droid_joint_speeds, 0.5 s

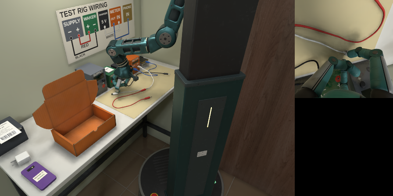R joints -63 11 69 -12 -101 -32, 240 305 19, -2 27 -96, -7 96 28, 27, tips 0 29 105, 16 9 137, -16 9 137. Torso joints 817. Base. Camera -744 390 641, 80 -20 -57, -24 -97 -1

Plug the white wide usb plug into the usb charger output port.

[-0.02, 0.08, -0.25, -0.01, 0.12, 0.05, 0.82, 0.000, 0.000, 0.000, 0.000, 0.000, 0.000, 0.000, 0.000, 0.000, 0.000, 0.000, 0.000, 0.000]
